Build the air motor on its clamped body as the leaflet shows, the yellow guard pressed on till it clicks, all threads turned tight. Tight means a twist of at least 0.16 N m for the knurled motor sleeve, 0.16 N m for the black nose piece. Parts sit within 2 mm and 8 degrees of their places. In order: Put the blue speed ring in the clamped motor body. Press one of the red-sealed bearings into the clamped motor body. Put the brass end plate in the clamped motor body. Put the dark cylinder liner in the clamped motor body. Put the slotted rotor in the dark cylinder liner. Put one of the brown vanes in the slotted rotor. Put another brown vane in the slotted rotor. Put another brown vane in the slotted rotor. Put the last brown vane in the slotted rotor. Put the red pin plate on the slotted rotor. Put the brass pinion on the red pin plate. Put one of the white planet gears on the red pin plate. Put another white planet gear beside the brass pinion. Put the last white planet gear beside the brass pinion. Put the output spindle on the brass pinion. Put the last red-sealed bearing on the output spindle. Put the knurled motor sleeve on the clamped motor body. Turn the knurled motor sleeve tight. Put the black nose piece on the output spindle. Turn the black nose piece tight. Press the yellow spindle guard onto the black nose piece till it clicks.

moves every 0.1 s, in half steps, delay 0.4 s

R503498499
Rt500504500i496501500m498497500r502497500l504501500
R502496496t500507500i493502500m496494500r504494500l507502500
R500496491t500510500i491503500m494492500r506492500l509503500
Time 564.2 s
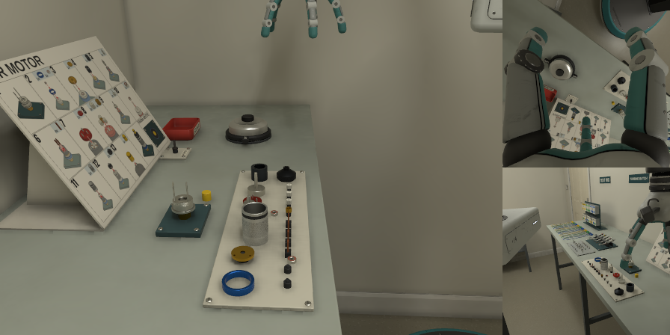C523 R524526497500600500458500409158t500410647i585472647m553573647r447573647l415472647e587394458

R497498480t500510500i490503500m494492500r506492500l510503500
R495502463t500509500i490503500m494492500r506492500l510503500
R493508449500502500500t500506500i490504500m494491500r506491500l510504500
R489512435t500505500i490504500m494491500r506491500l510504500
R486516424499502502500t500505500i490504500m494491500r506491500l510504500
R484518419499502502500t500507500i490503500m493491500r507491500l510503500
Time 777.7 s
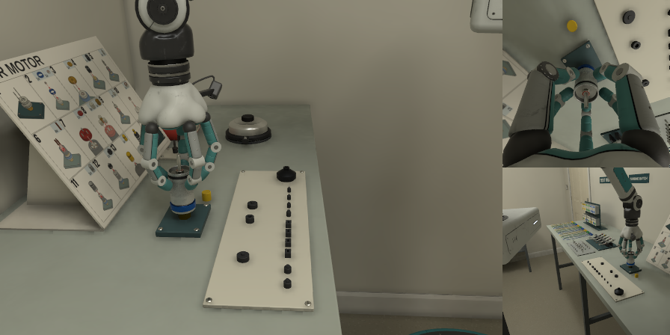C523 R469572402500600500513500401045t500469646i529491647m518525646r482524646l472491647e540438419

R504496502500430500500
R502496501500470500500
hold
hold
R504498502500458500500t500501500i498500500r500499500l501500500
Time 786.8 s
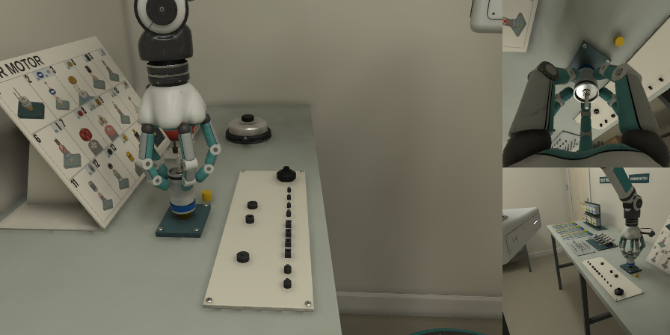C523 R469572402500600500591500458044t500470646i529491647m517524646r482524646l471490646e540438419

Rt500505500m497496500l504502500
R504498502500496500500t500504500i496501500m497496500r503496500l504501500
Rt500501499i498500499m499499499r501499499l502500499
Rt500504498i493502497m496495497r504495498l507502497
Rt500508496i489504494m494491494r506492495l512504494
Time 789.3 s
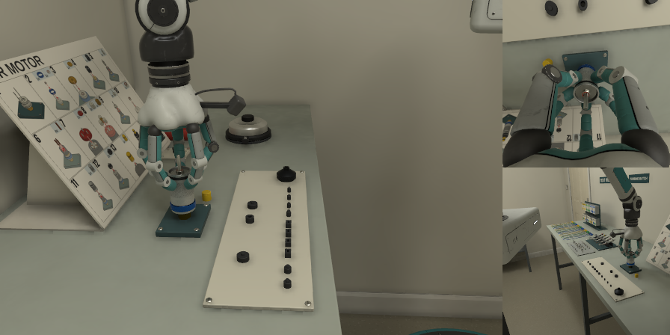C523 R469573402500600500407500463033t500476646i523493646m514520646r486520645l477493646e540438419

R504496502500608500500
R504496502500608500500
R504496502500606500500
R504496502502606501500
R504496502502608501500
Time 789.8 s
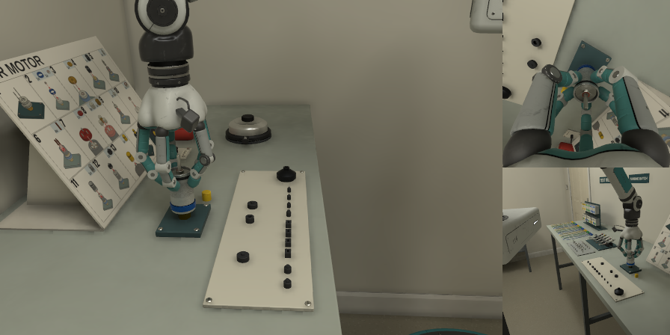C523 R469573402500600500418500557033t500476646i523493646m515519646r486520645l477493646e540439419

R504496502500608500500
R504496502500608500500
R504496502500606500500
R504496502500606500500
R504496502500608500500
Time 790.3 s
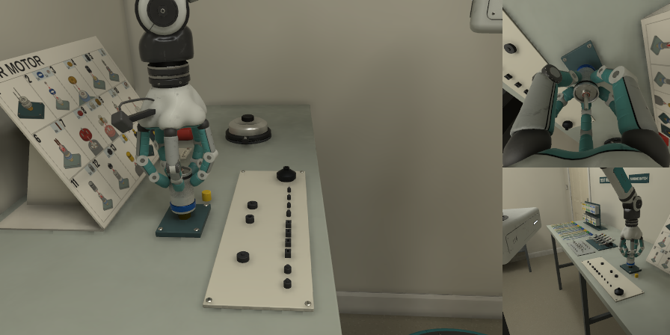C523 R469573402500600500503500600033t500476646i523493646m515519646r486520645l477492646e540439419

R504496502500584500500
R504496502500542500500
hold
hold
Rt500509496i488504494m493491495r506490495l513504494
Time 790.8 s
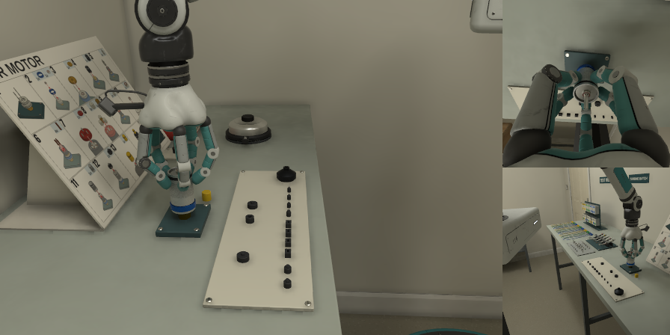C523 R469573402500600500584500554033t500475646i523493646m514519645r486520645l477492646e540439419

Rt500503498i496501498m498497498r502497498l504501498
Rt500499500i501500500m501500500r500501500l499500500
Rm501500500
Ri501500500m501501500r500501500
Rt500499500r499501500l500500499
Rt500498500i502499500m501502500r498502500l498499500
Rt500498500
Rr499501500l498500500
Rt500499500i502500500m501501500
R503498499500492500500t500499500i502500500m501502500r500501500l499500500
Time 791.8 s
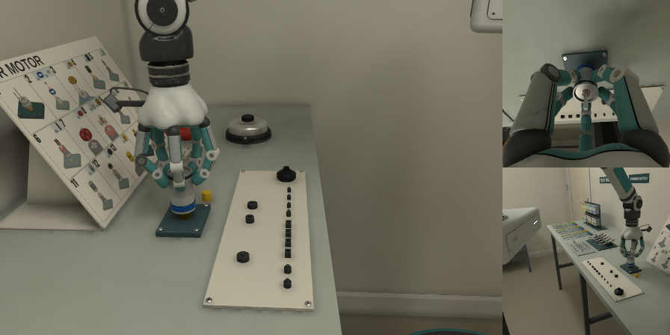C523 R469573402500600500589500545037t500473646i525492646m516521646r484521646l474491646e540439419

R503498499500456500500t500499500l499500500
R502498501500418500500t500499500r499502500
R502496501499398502500
R504496502499394502500m501501500
R504498502500392500500m501501501r500500501
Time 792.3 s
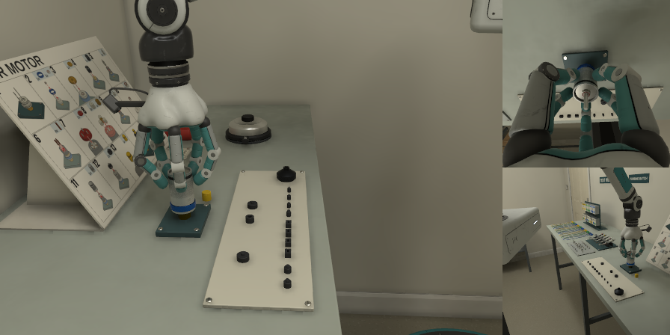C523 R469573402501600500586500551042t500471646i528491646m517523646r483523646l472491646e540439419

R502498501500392500500
R503498499500394500500
R504498502500394500500
R504496502500394500500
R502496501500394500500
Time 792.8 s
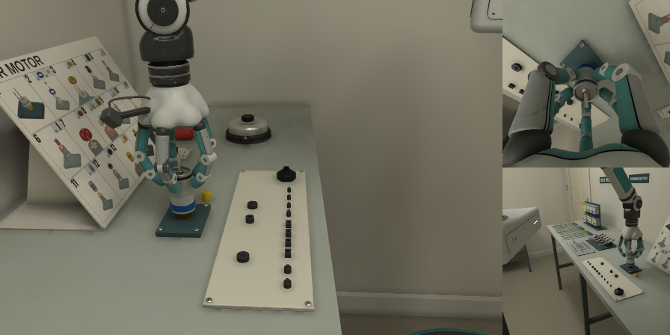C523 R469573402500600500510500600045t500470646i528491646m518525646r482525646l472491646e540439419

R502498501500392500500
R502498501500392500500
R502498501500414500500
R504498502500454500500
hold
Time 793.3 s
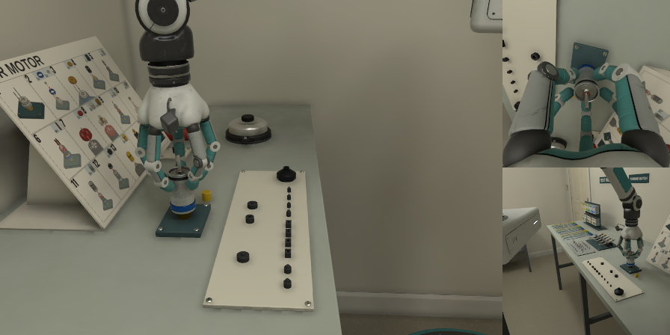C523 R469573402500600501423500563045t500470646i528491646m518525647r482524647l472491646e540438419

hold
R502496501
R503496499500480500500t500503500i497501500m498497500r502497500l502501500
R503496499500440500500t500504500i496501500m497496500r503495500l504501500
R502498501498424499500t500504500i496501500m497496500r503495500
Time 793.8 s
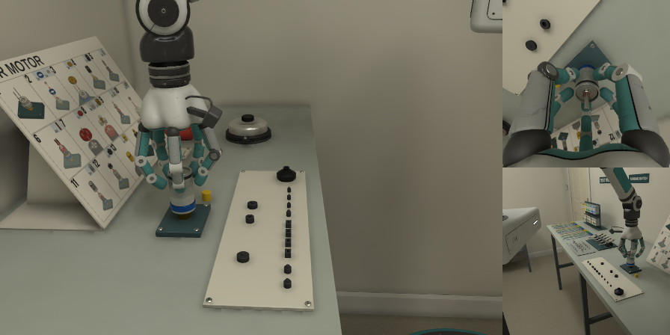C523 R469573402500600501402500518045t500470646i528491646m518525647r482524647l472491646e540439419

R502498501498452499500t500504500i495501500m497495500r503496500l504501500
R504498502499484502500t500501500i498500500m498498499r502498499l501500500
Rt500505497i491502495m495493495r506493495l508502496
Rt500508496i487504493m493489493r509489493l512504494
Ri488503494
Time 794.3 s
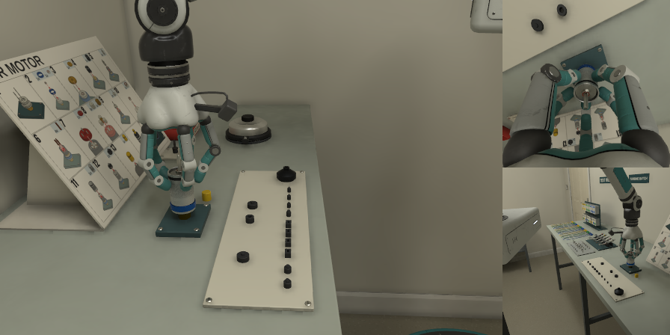C523 R469573402500600500402500480037t500474646i525492647m516522647r484521647l475492646e540439419

Rm494491495l510503495
hold
R504496502500502500500
R504496502500536500500i488503494m493490494l510504495
R504496502500576500500t500509496i486504493m492488493r510488492l512504494
R504496502500600500500t500511495i484505492m490487492r510485491l514504493
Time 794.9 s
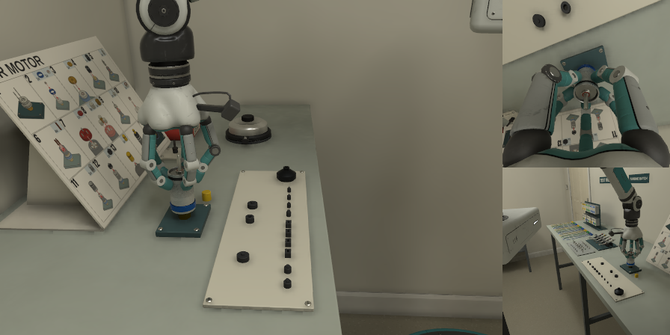C523 R469573402500600500403500477033t500475646i524493646m514520646r485519646l477492645e540438419

R502496501500606500500l515504493
R502496501500608500500i484506492
R502496501500606500500
R504496502500606500500
R504496502500606500500
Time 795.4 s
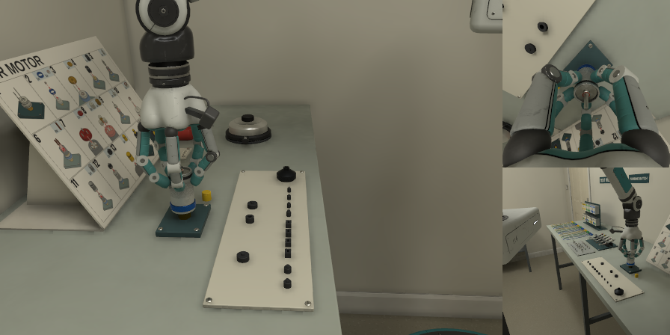C523 R469573402500600500405500532033t500476646i523492646m515520646r486520646l477493645e540438419

R502496501500608500500t500507497i489505495m492492496r506490495l509501496
R502496501502608501500t500508496i488508493m489492494r505487493l511500495
R502496501501592503500t500510495i486510492m486491493r505484492l514499494
R504496502499552502500t500511494i487514491m484492492r504481491l517496492
R504496502500518500500i488515492m484493493r502481492l518493493
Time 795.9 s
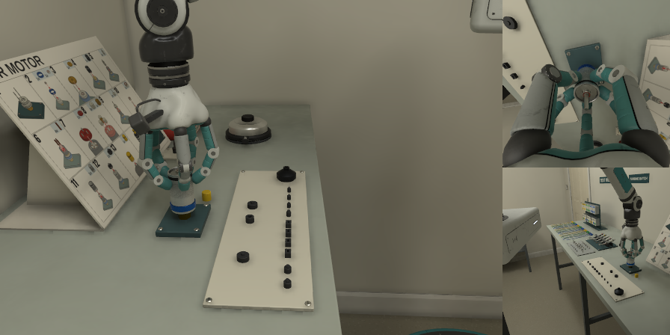C523 R469573402501600500474500597033t500475646i523490646m517518646r488520646l477495645e540439419

Rm484494493r501480491l518492492
Ri489516492m484495493r500480491l519491492
Rt500507497i492506496m490496496r503490496l510499496
Rt500501499i499502499m498499499r500498499l502501499
Rt500499500i500499500m500501500r500501500l499502500
